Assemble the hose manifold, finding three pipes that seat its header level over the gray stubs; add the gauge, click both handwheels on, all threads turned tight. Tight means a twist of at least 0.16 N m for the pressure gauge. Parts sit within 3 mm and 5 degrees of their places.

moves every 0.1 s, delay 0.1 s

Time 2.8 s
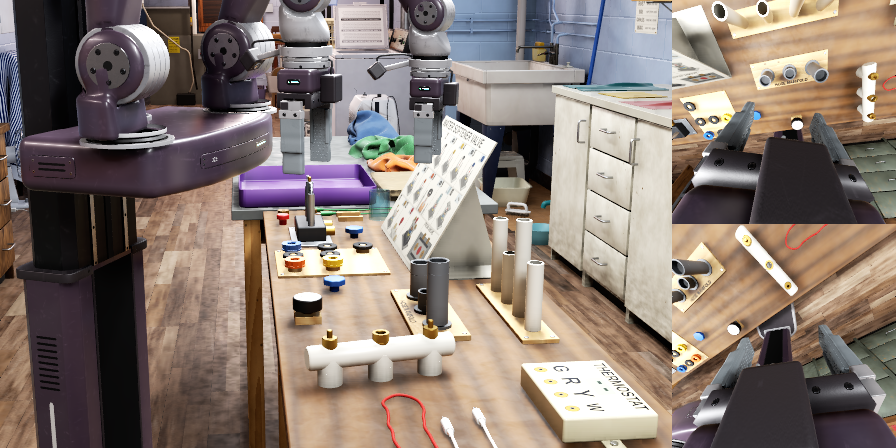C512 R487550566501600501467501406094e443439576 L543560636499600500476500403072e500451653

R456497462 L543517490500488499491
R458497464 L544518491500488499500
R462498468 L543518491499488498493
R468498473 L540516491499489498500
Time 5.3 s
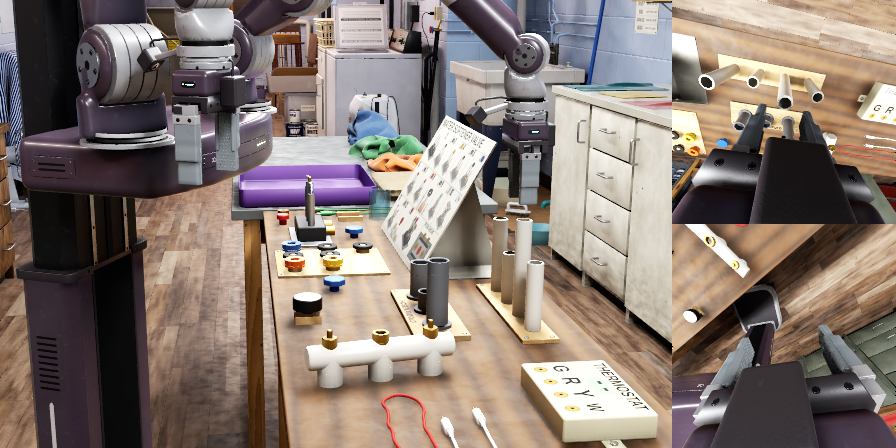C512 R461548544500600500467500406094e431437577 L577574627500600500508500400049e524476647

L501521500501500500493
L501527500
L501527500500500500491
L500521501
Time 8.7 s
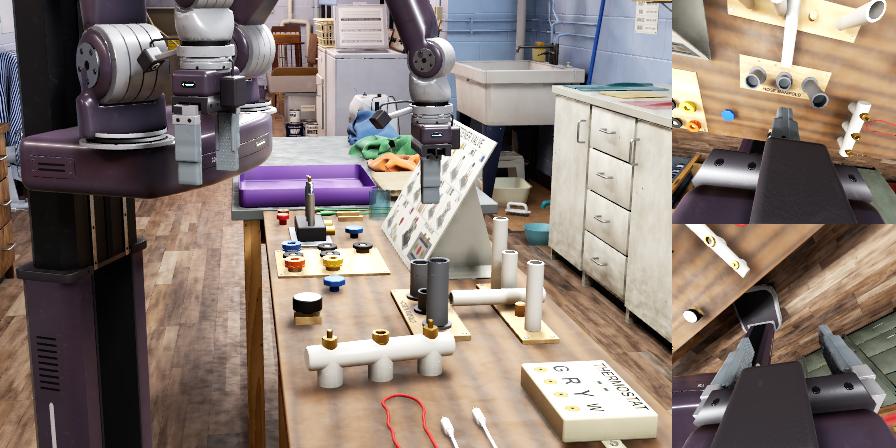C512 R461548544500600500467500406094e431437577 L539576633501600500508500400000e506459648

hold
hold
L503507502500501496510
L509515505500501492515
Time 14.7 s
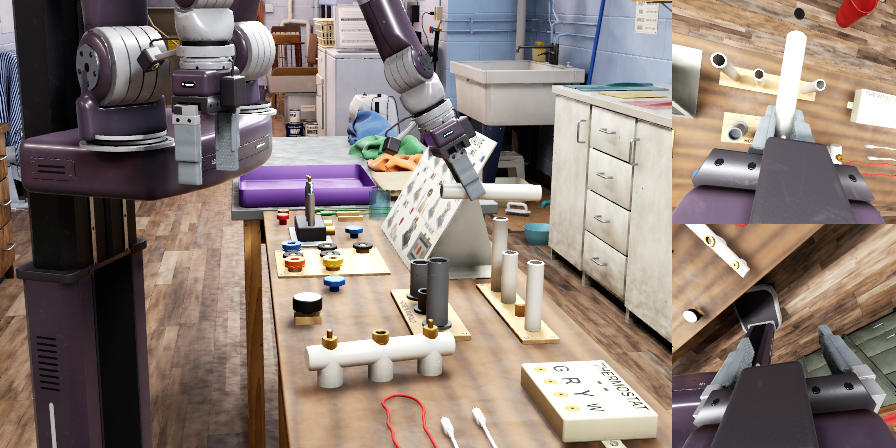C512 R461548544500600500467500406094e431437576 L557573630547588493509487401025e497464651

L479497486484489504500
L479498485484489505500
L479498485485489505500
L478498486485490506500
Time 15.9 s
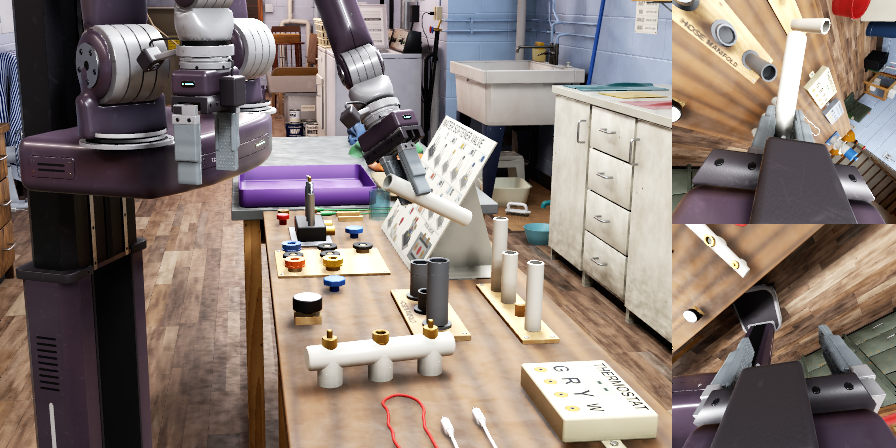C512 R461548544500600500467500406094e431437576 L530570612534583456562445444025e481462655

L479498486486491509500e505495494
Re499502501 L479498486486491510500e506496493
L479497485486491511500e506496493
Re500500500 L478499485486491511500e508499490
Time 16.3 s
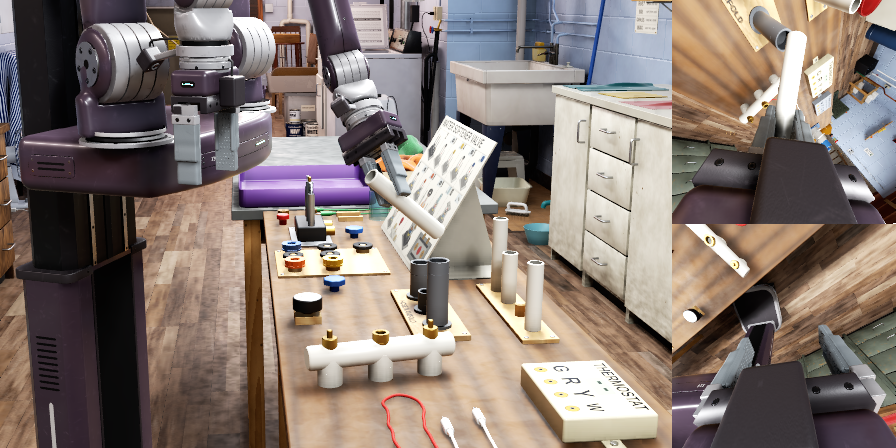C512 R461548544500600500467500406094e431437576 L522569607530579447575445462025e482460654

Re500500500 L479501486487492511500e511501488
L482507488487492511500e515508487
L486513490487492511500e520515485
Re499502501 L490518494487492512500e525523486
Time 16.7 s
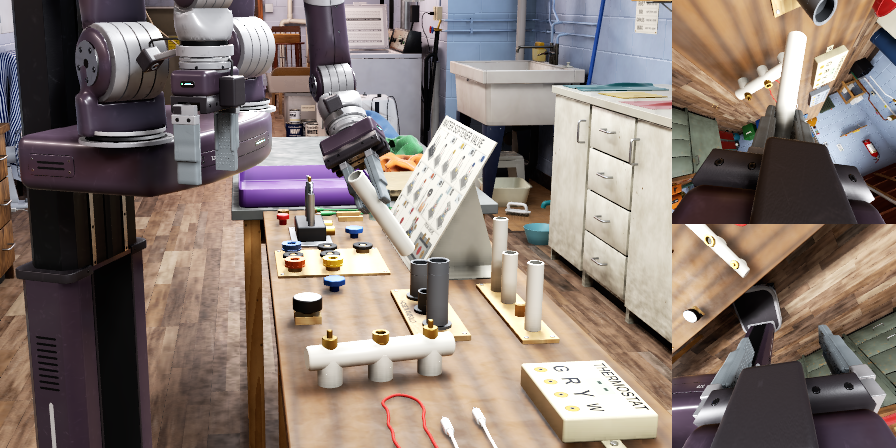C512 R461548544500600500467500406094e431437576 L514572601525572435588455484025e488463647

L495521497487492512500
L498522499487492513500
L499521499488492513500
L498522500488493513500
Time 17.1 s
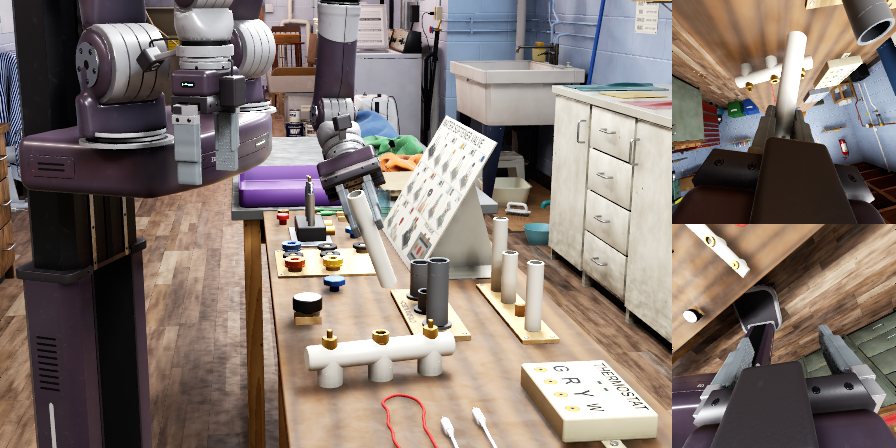C512 R461548544500600500467500406094e431437577 L512581599520564426596471502025e500476644

L498521500488493513500
L498521500489494513500
L499520500490494513500
L499519500491495511500
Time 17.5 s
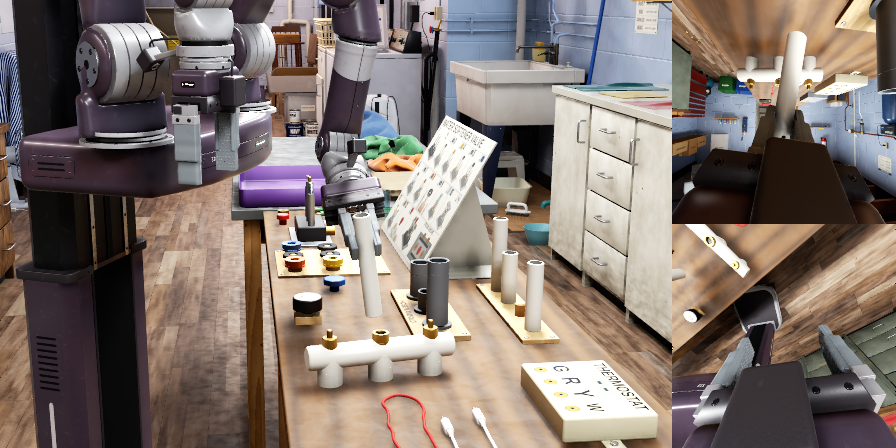C512 R461548544500600500467500406094e431437577 L512590599516555418599492514025e508490644

L499516500494497508500
L498514501497499504500
L499511501
L499506501
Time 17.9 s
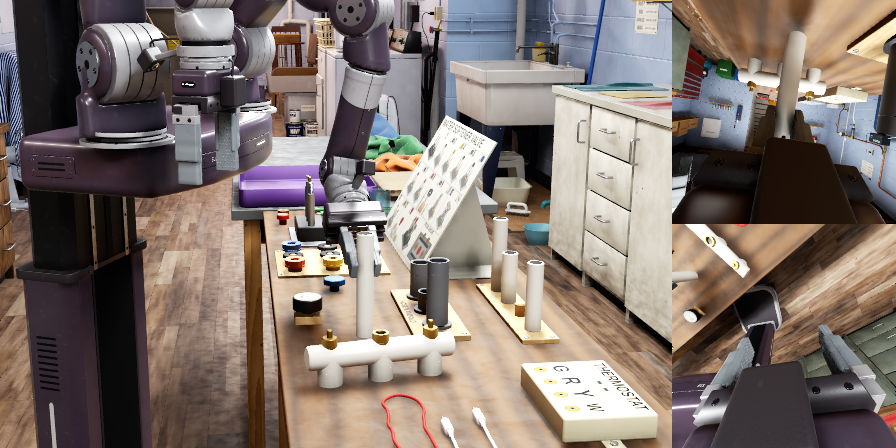C512 R461548544500600500467500406094e431437577 L512596599514551415599500517025e512498645

hold
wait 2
L500500500
L500502500
L499504501
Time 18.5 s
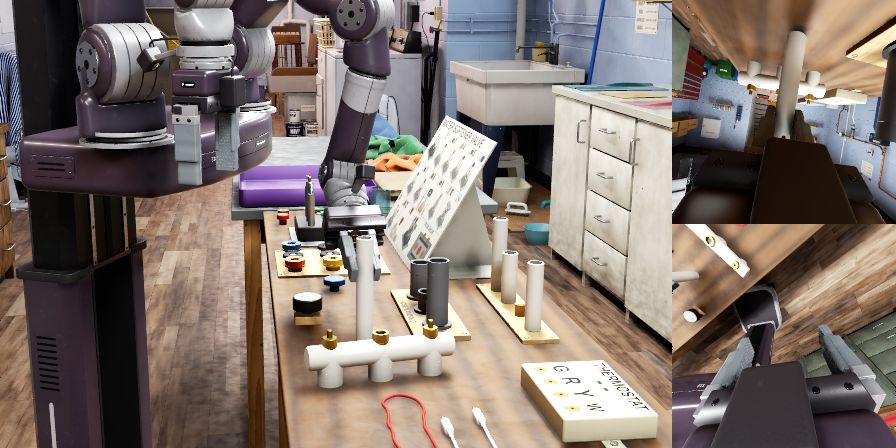C512 R461548544500600500467500406094e431437577 L512597599515551415599500517025e512500645

L499504501
L499504501
L499504500
L500499500
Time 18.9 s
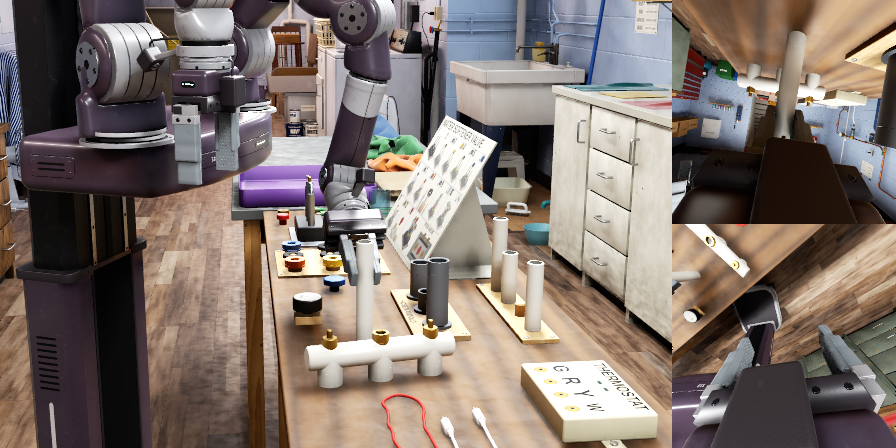C512 R461548544500600500467500406094e431437577 L512598599515551415599500517025e512501645

L500499500
hold
hold
hold
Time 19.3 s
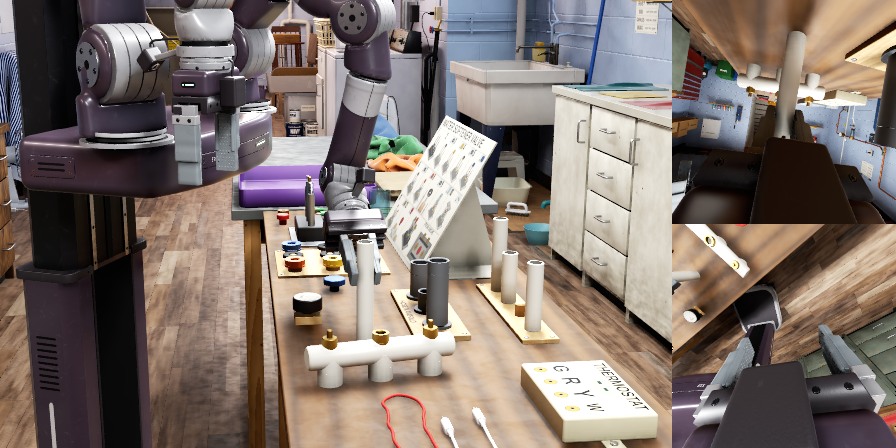C512 R461548543500600500467500406094e431437577 L512598599515551415599500517025e512501644

hold
L499500501500500500517
hold
hold
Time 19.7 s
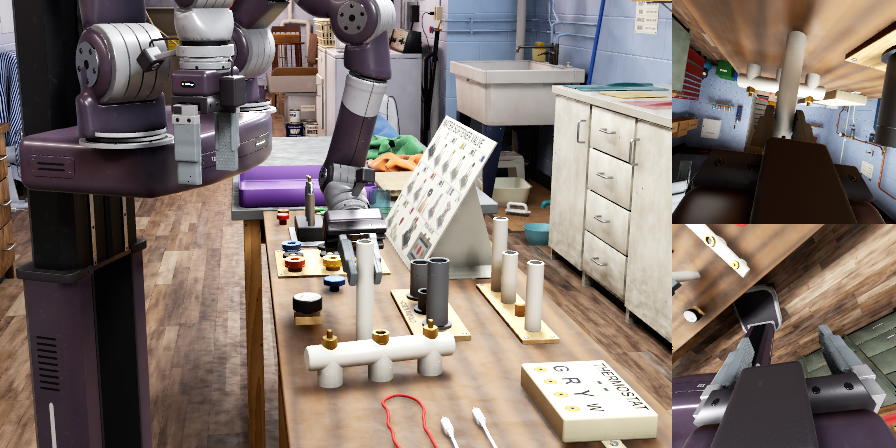C512 R461548544500600500467500406094e431437577 L512599599514551415599500517042e512501645

hold
L499498502
L498494508
L497490514
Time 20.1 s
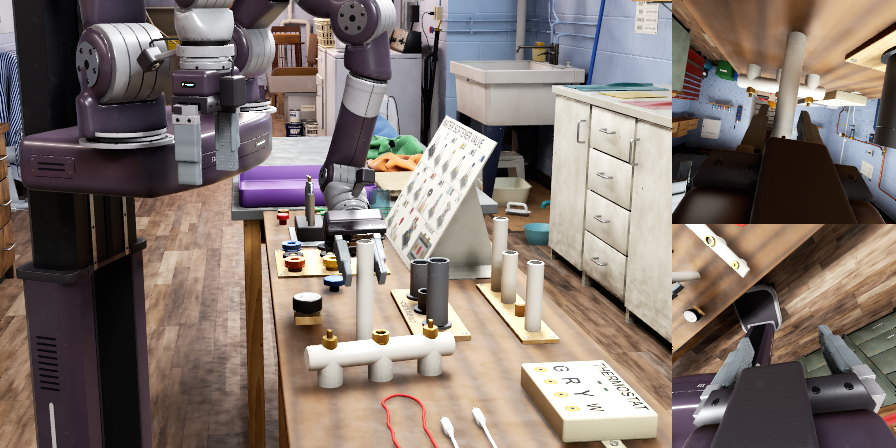C512 R461548544500600500467500406094e431437577 L512598599514551415599500517042e512501645

L497487517
L496488517
L496491514
L497494509
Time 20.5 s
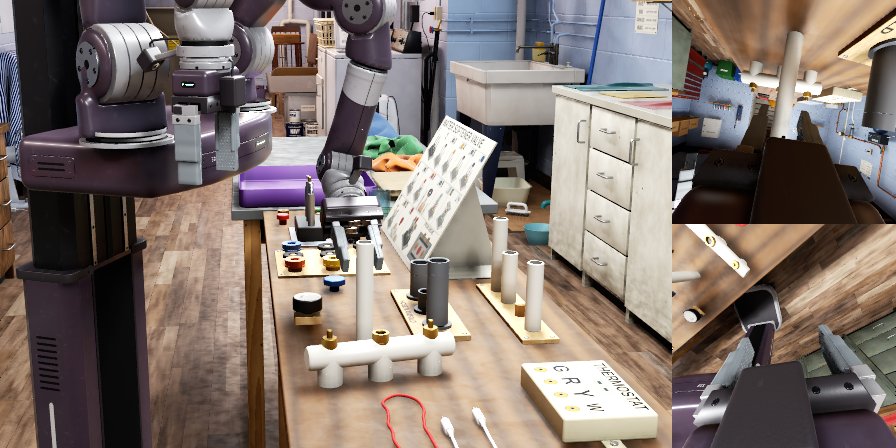C512 R461548544500600500467500406094e431437576 L511594605515551415599500517042e514497651

L499496504
hold
hold
hold
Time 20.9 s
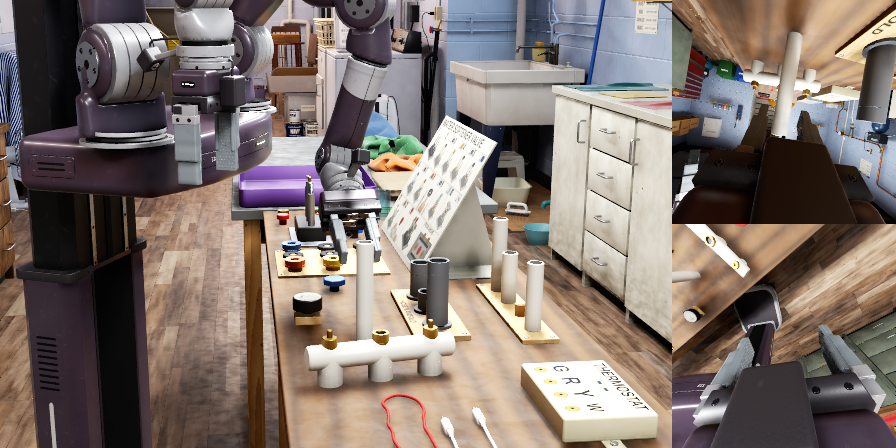C512 R461548544500600500467500406094e431437577 L510592608515551415599500517042e514495654

hold
hold
L500500500
hold
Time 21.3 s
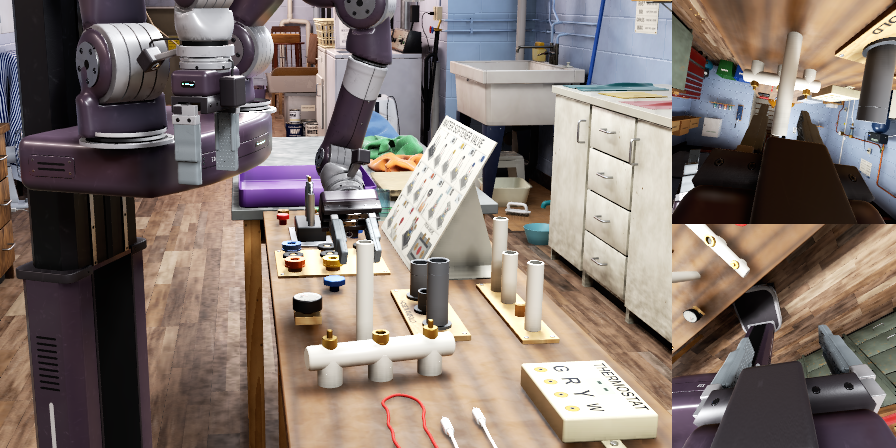C512 R461548544500600500467500406094e431437577 L510592607514551415599500517042e514495654

hold
hold
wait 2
L500499502503498499500
L500497504507497497500
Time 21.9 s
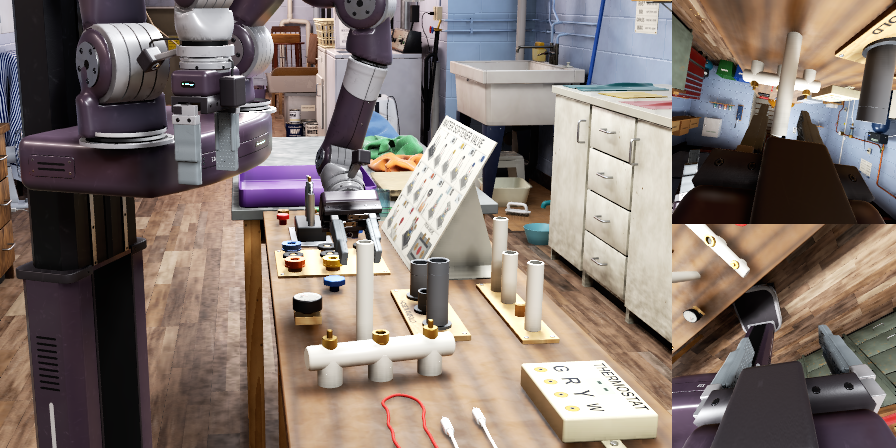C512 R461548544500600500467500406094e431437577 L510592607515551416599500517042e514495654

L500495505512496495500
L500495505515495493500
L501494506516494492500
L501493507516494492500
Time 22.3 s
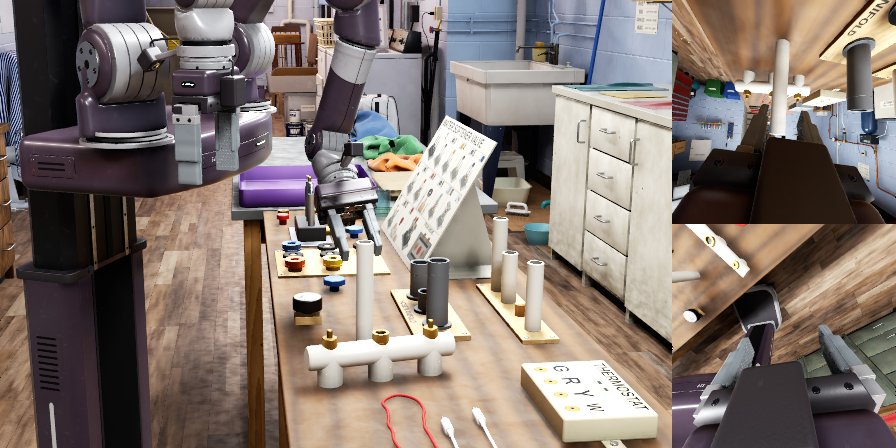C512 R461548544500600500467500406094e431437577 L511591610525564427597488522042e508488649

L501493508516493492500
L501493508516493492500
L501493507517495493500
L501492506517498495500
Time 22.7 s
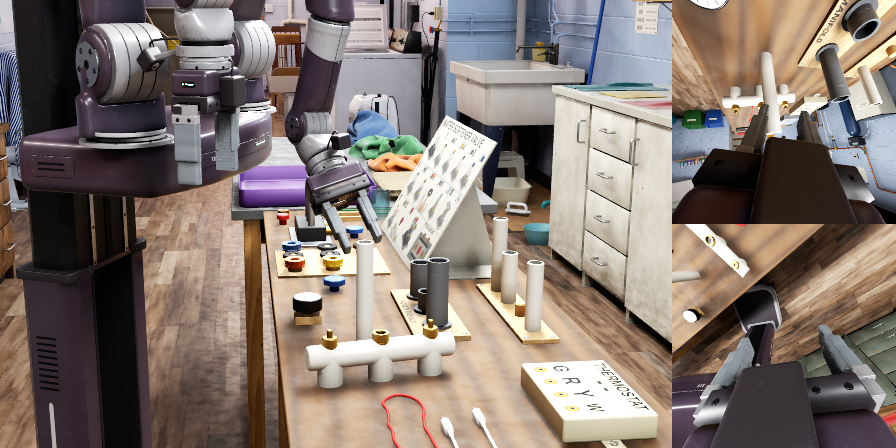C512 R461548544500600500467500406094e431437577 L511588613539575446592471526042e497478640

L500493504516502499500
L499494502516506503500
L499494501516508506500
L498493502515509508500
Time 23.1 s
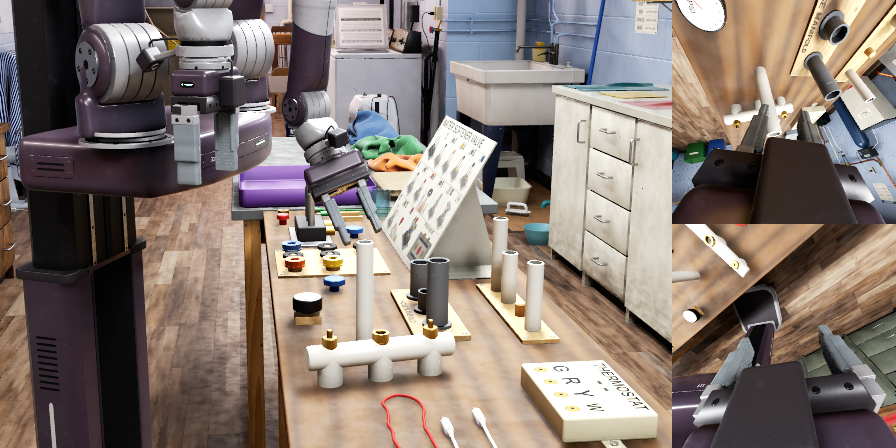C512 R461548544500600500467500406094e431437577 L511585614537585463593466514042e489469637

L498493502515509508500
L498493502514510508503
L498493502514510509500
L498493502513510509500
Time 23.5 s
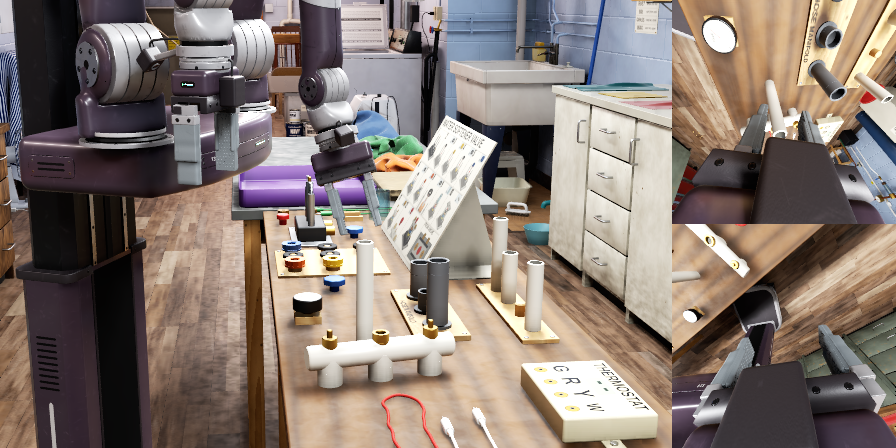C512 R461548544500600500467500406094e431437577 L510583615523595478597475495045e488461638

L498495501510508508500
Re500501500 L499497500507506506500e513494487
L500496500505504504500
L500496500505504504500
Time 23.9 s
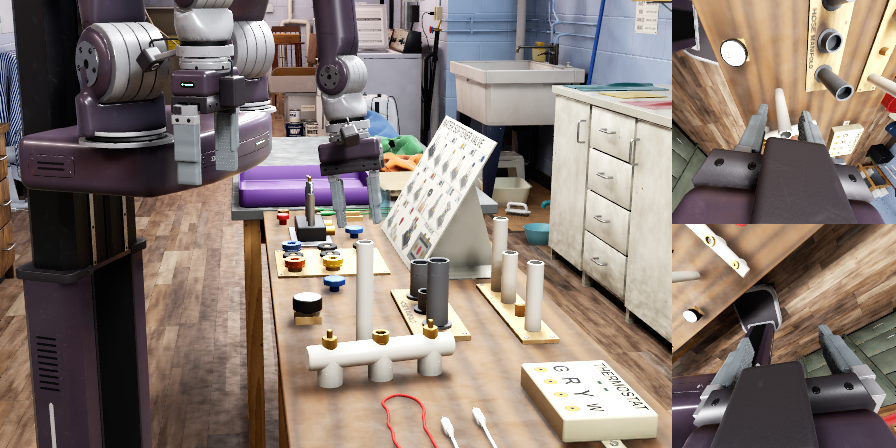C512 R461548543500600500467500406094e431437577 L510580615510599490597488481045e492456634

L498498500504504504500
L496499496503505505500
L498497496504506504500
L501495498505507504500
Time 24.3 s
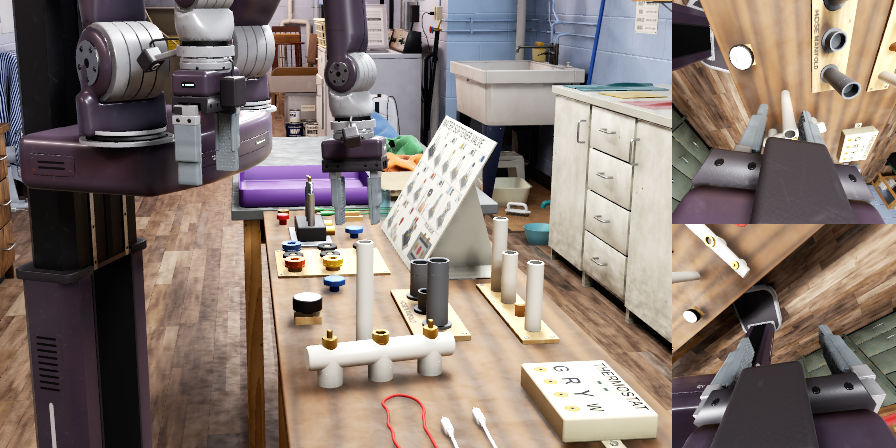C512 R461548543500600500467500406094e431438577 L509580614504600494596495474045e495455631

L502495497505508503503
L501495489503512502500
L502495482501516500500
L502495479500517500500
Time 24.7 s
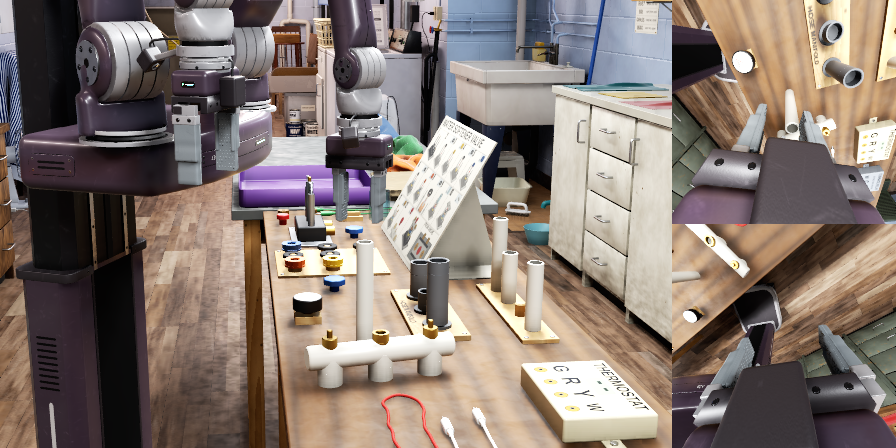C512 R461548544500600500467500406094e431438577 L510578611500600500592500460048e494455629

L501496480500516500500
L501497484499514500500
L501498488499511500500
L501499491500508500500
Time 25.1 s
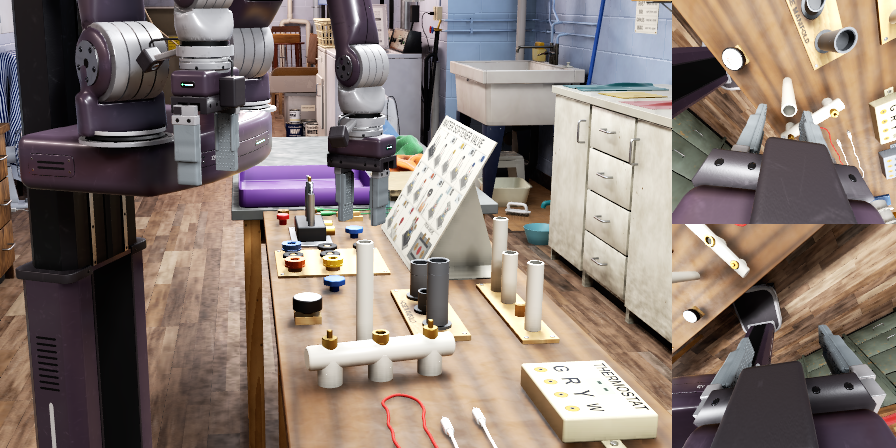C512 R461548543500600500467500406094e431438577 L510577603500600500581500441048e493456626

L500499494500505500500
hold
hold
hold
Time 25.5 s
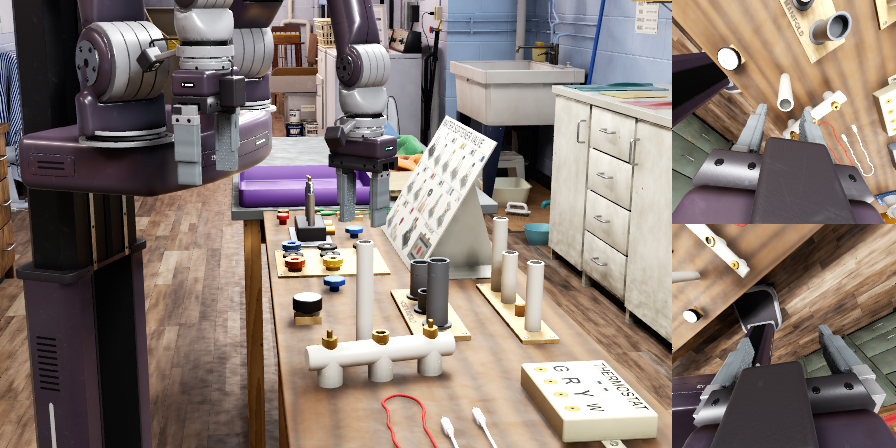C512 R461548543500600500467500406094e431438577 L510577601500600500577500436048e492457625

hold
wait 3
L501510501
L502522502500500499493
L502528502
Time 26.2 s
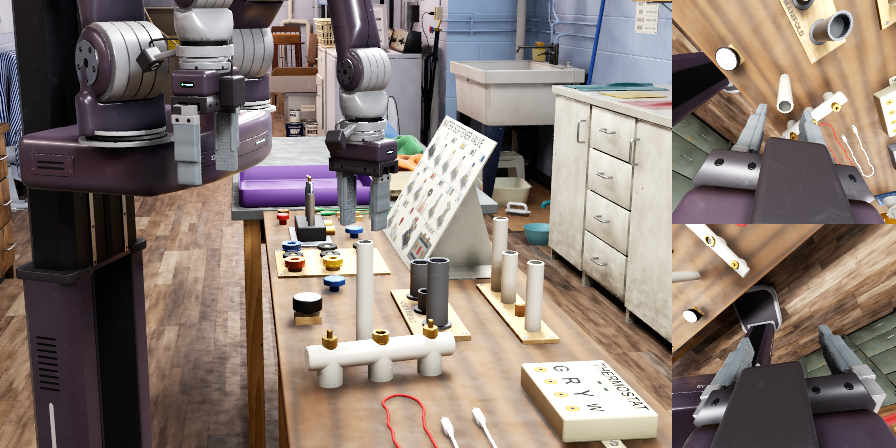C512 R461548543500600500467500406094e431438577 L511579601500600500577500436046e493458624

L501526501500501500497
L500520501
L499514502
L500506501
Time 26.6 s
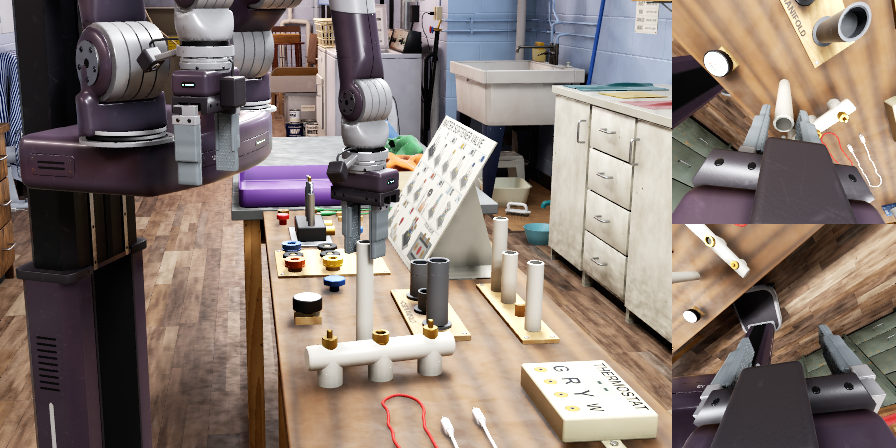C512 R461548543500600500467500406094e431438577 L511590601500600500576500435038e498467619

hold
hold
L499500501500500500462
hold
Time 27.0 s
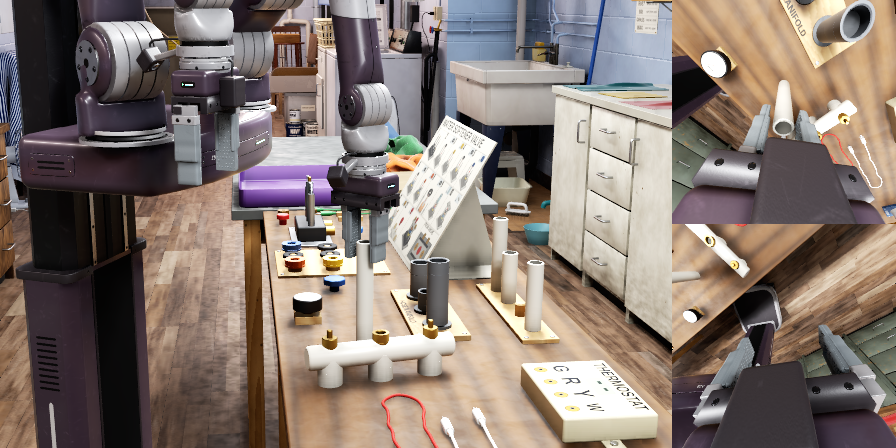C512 R461548543500600500467500406094e431438577 L511591601500600500576500435036e498467618

hold
hold
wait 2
L500487501
L500475502
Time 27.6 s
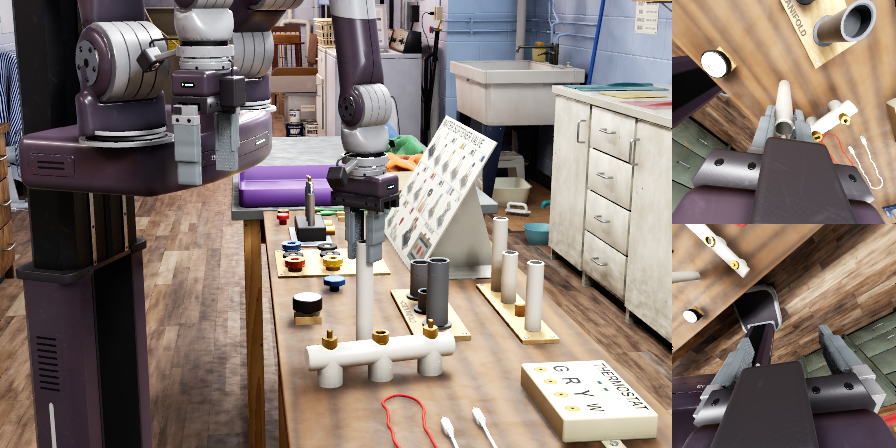C512 R461548543500600500467500406094e431438577 L511589601500600500576500435026e498466619

L503467506500507500500
L507467511500514500500
L515475520500518500500
L521487528500519500500
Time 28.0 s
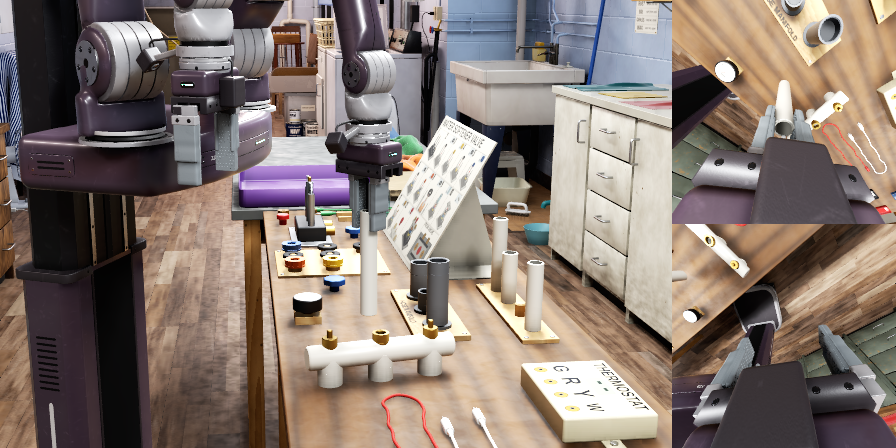C512 R461548543500600500467500406094e431438577 L514578603500600500567500426026e495458625

L525495532500519500500
L527499533501519499500
L527500533501520499500
L526499533501520499500
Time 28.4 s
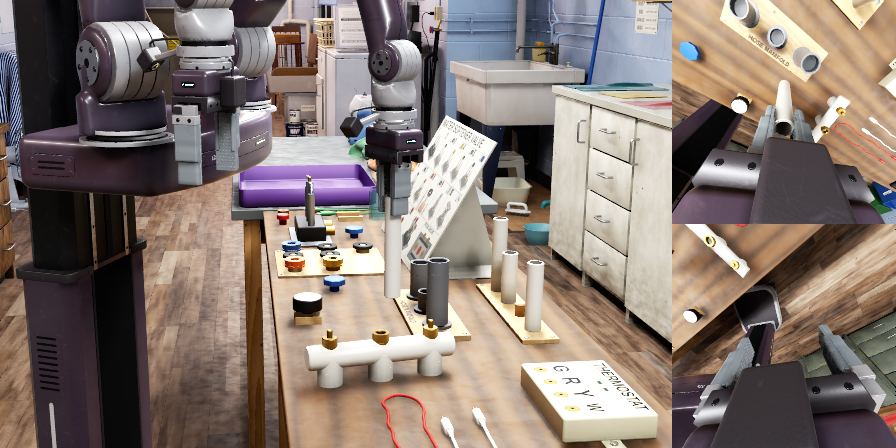C512 R461548543500600500467500406094e431438577 L524576616500600499544500410026e500456634

L524499531500518499500
L522499529500517499500
L519500525501514499500
L515500520501512499500
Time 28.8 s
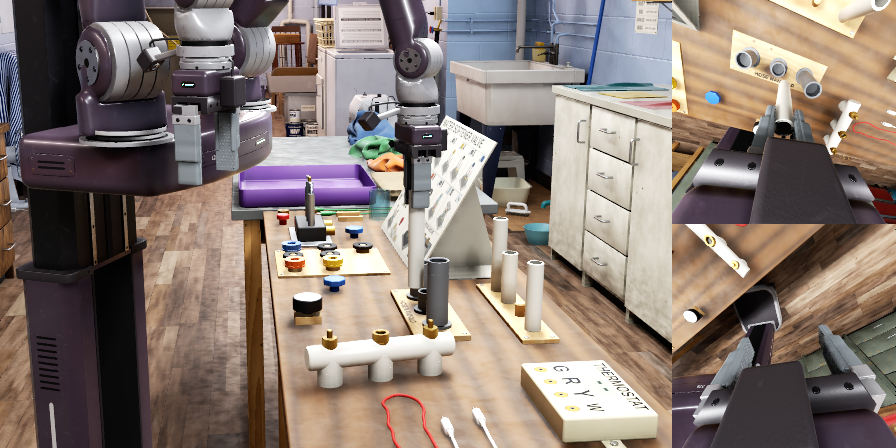C512 R461548544500600500467500406094e431438577 L535576629500600499518499402026e507456644

L510500514501509500500
L507499509500506500500
L503499505
hold
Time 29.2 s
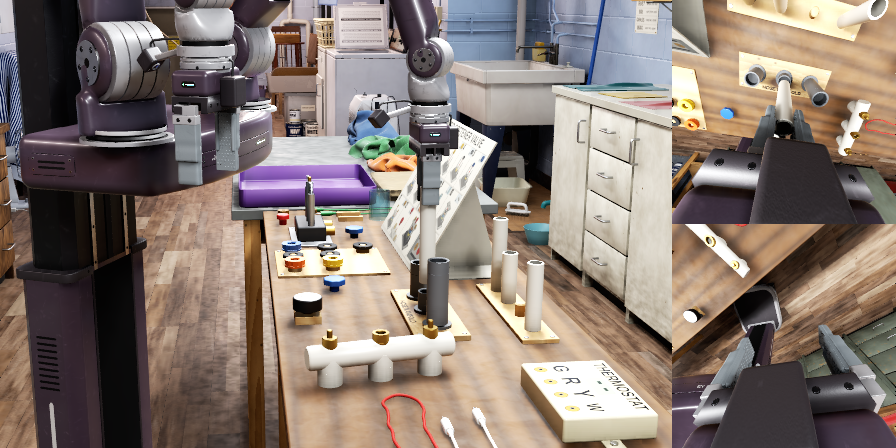C512 R461548544500600500467500406094e431438577 L539576633500600499509499400026e509457647

hold
hold
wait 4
L500505500501500500500
L501511500
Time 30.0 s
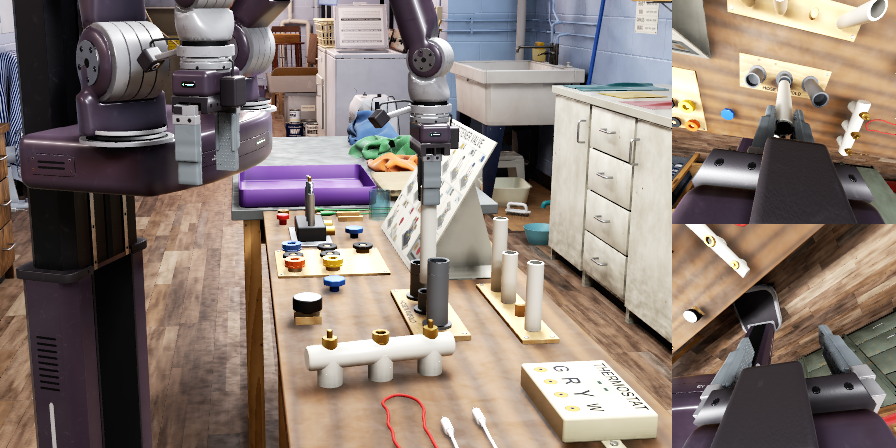C512 R461548544500600500467500406094e431438577 L539576633500600499509499400026e510457646

L501513500
L500511500
L499510500
L499511501
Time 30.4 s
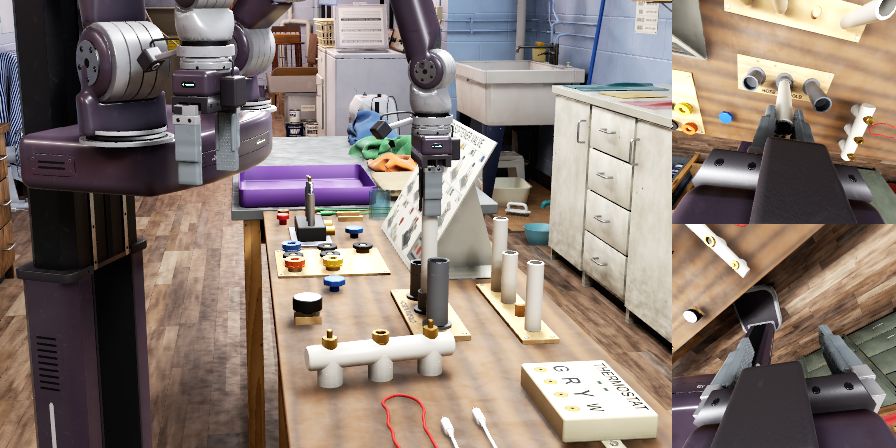C512 R461548543500600500467500406094e431438577 L539580633500600500509500400026e512460645

L499513501
L499515501
L500515501
L500514501
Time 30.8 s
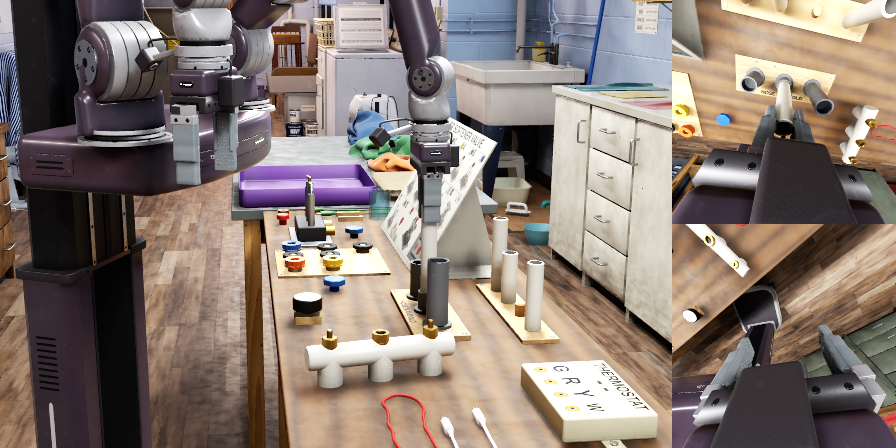C512 R461548544500600500467500406094e431437577 L539584633501600500509500400026e514463644

L500511501
hold
hold
hold
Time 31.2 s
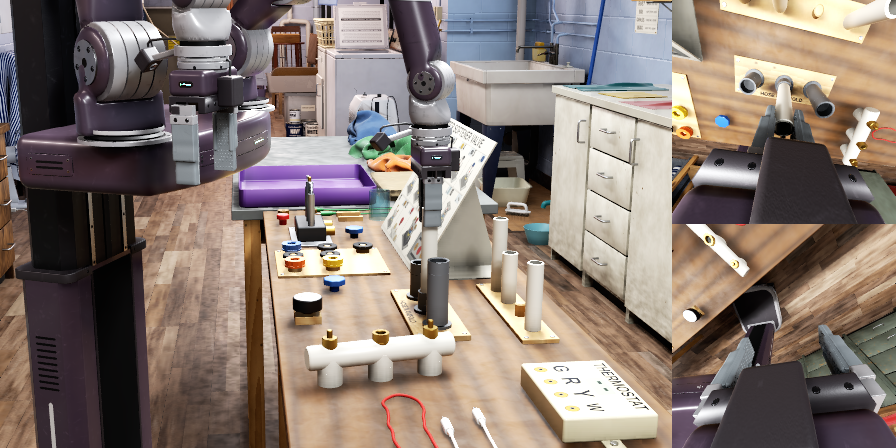C512 R461548544500600500467500406094e431437577 L540585633501600500509500400026e515464644

L499505501
L499500501500500501522
L499499501
hold
hold
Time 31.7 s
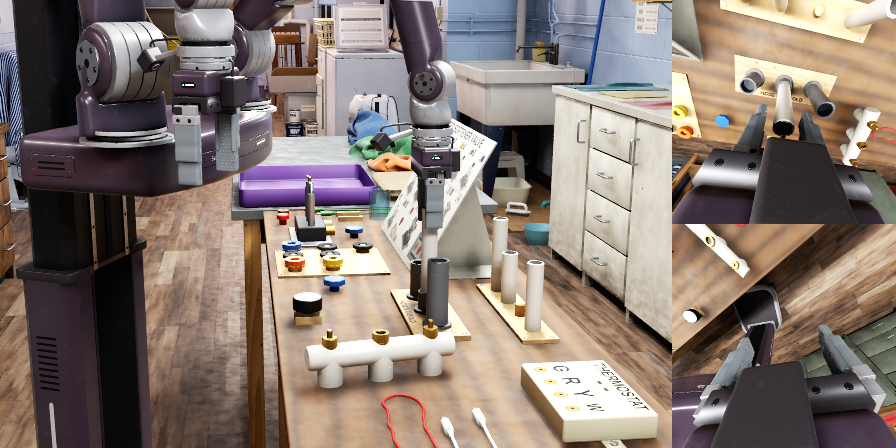C512 R462548543500600500467500406094e431438577 L540585633500600500509500400048e514464644

hold
hold
hold
L499489501
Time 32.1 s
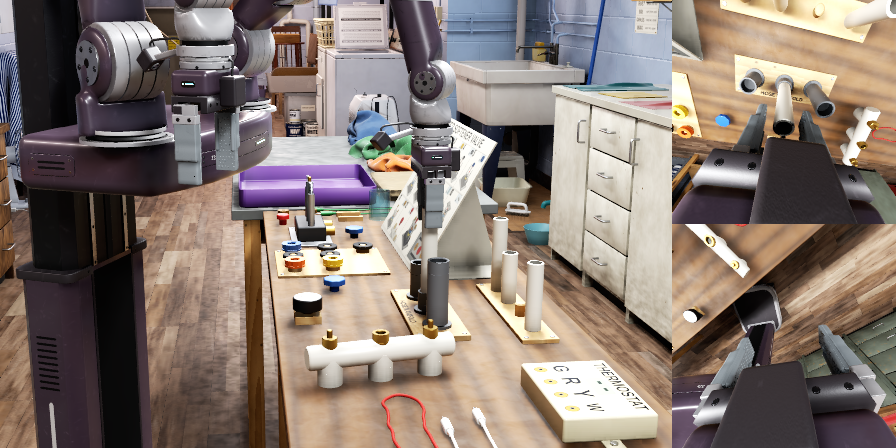C512 R461548544500600500467500406094e431438577 L539585633500600500509500400048e514463644

L500478502
L508470509
L518472518
L529486527500501500500
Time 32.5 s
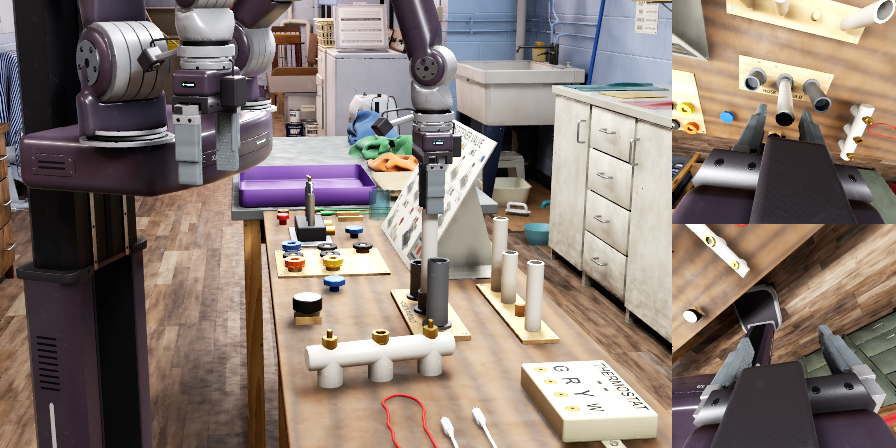C512 R461548543500600500467500406094e431438577 L541577634500600500509500400048e511458647

L537502533
L540511535
L540512535500500499503
L536512533500500499500
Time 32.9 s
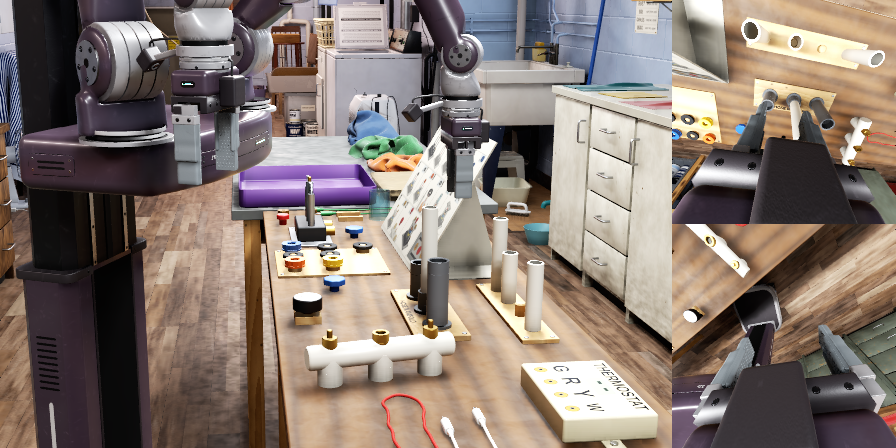C512 R461548544500600500467500406094e431438577 L555575646500600500508500400048e517461656

L532510530
L526508525
L521507520
L515505515
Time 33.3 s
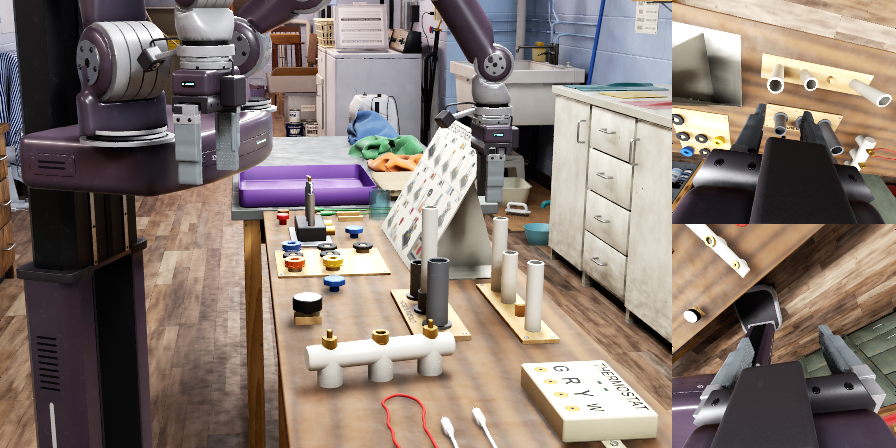C512 R461548544500600500467500406094e431438577 L569580658500600499508499400051e525469663

L510503510
L505501505
hold
hold
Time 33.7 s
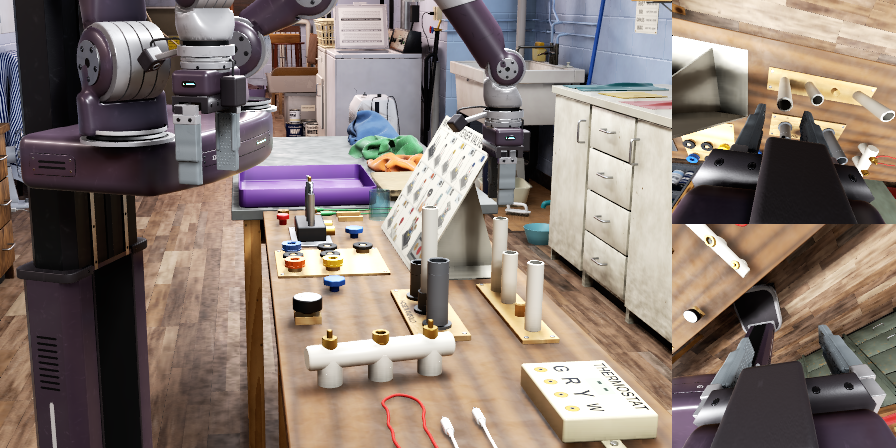C512 R461548544500600500467500406094e431438577 L574582662500600499508499400051e527473666

hold
hold
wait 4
L499498499
hold
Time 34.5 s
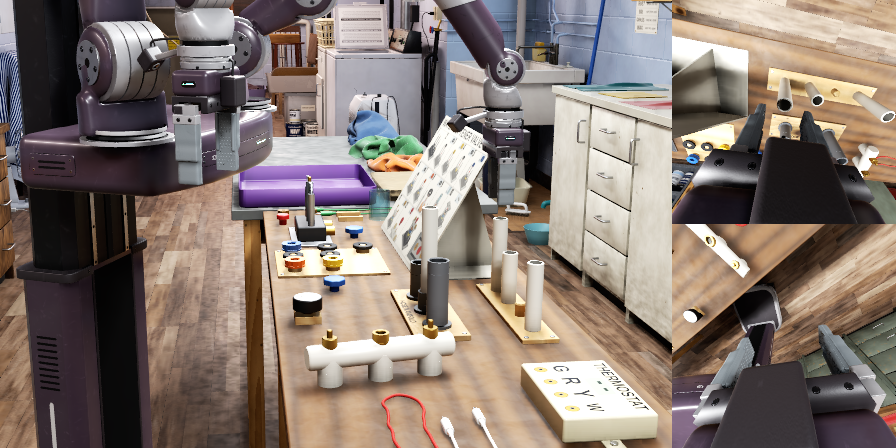C512 R461548544500600500467500406094e431438577 L574582662500600500508500400051e527473665

hold
hold
L499507500
L499515499500500500495
L500522499
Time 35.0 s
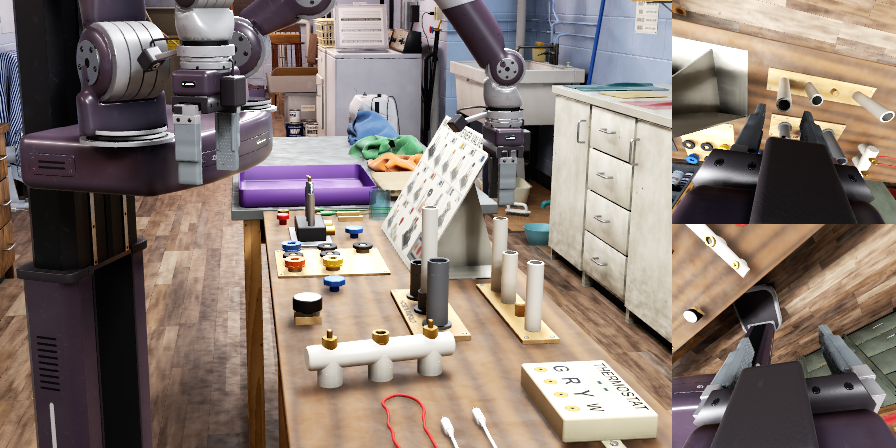C512 R461548544500600500467500406094e431438577 L574582662500600500508500400051e528474665

L500524500501500500495
L499523500
L499519500500500499497
L499513500
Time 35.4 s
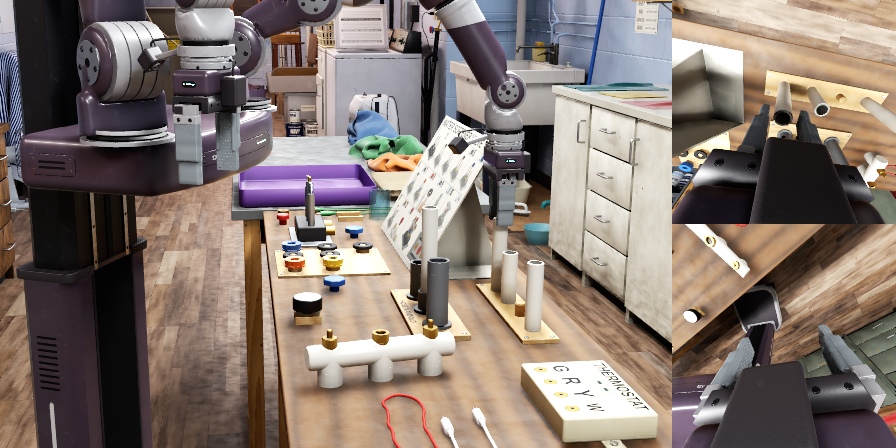C512 R462548544500600500467500406094e431438577 L575592662500600501508501400041e531481665

L499508500
L499503500500500500500
hold
hold
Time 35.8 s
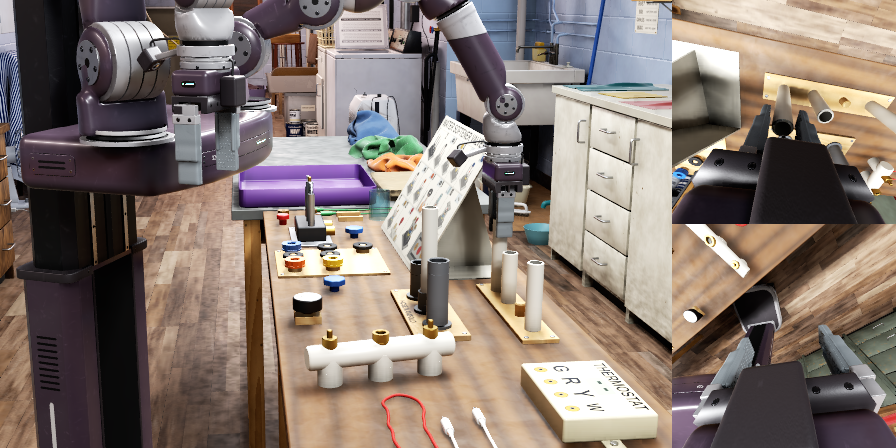C512 R461548544500600500467500406094e431438577 L575597662500600500508500400038e532484665

L499499500500500500462
hold
hold
hold
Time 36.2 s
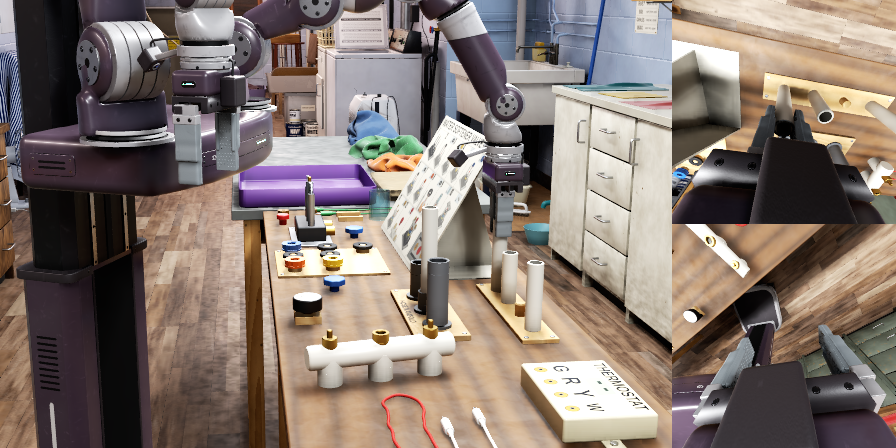C512 R461548544500600500467500406094e431438577 L575597662500600500508500400026e532484665

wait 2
L499489500
L498478500
L495465499
L489458497
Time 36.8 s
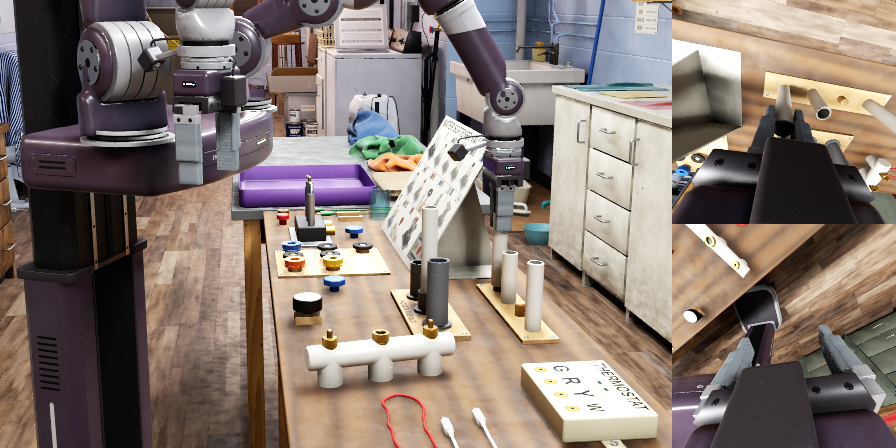C512 R462548544500600500467500406094e431438577 L574591662500600500508500400026e530478665

L475463493
L462473489
L454485486
L451492486
